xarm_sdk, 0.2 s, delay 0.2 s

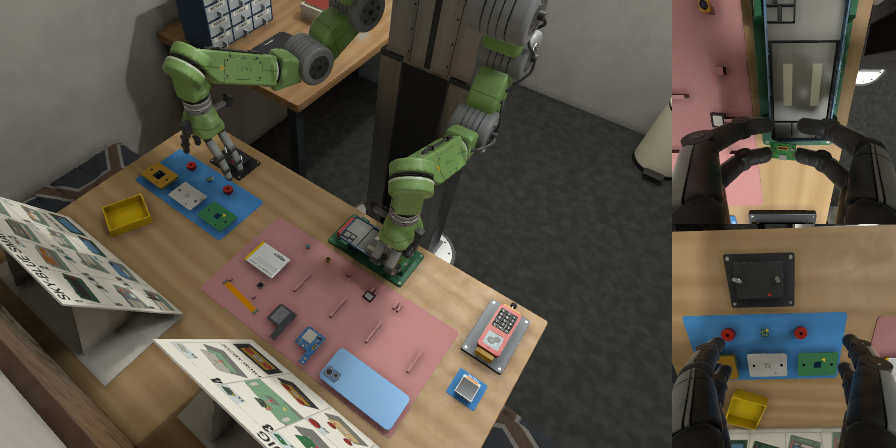R 425 -285 106, 0 0 -100, 0 100 0, 126, tips 18 -74 147, 18 74 147, -18 74 147, -18 -74 147. L 355 206 41, 1 0 -100, -100 3 -1, 22, tips 18 20 130, 18 -18 130, -18 -20 130, -18 20 130. Base. Camera 894 444 889, -50 -37 -79, -61 79 1
right.set_servo_cartesian([424.6, -284.7, 106.5, 180.0, -0.1, 180.0])
right.set_gripper_position(850)
right.move_thumb(18.4, -73.8, 146.7)
right.move_index(18.4, 73.7, 146.7)
right.move_middle(-18.4, 73.7, 146.7)
right.move_ring(-18.4, -73.7, 146.7)
left.set_servo_cartesian([354.9, 206.3, 40.8, -179.6, 0.3, -91.8])
left.set_gripper_position(148)
left.move_thumb(18.4, 20.2, 129.7)
left.move_index(18.4, -17.8, 129.6)
left.move_middle(-18.4, -20.2, 130.4)
left.move_ring(-18.4, 19.6, 130.2)
base.move(0.0, 0.0, 0.0)

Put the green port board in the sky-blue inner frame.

right.set_servo_cartesian([424.9, -284.6, 106.4, 180.0, -0.1, 180.0])
right.move_index(18.4, 73.6, 146.7)
right.move_middle(-18.4, 73.6, 146.7)
left.set_servo_cartesian([328.2, 192.9, 28.8, -180.1, -0.2, -90.0])
left.set_gripper_position(149)
left.move_thumb(18.4, 20.5, 130.2)
left.move_index(18.4, -17.9, 129.5)
left.move_middle(-18.4, -18.1, 129.1)
left.move_ring(-18.4, 18.5, 130.1)
base.move(-0.1, 0.0, 0.0)
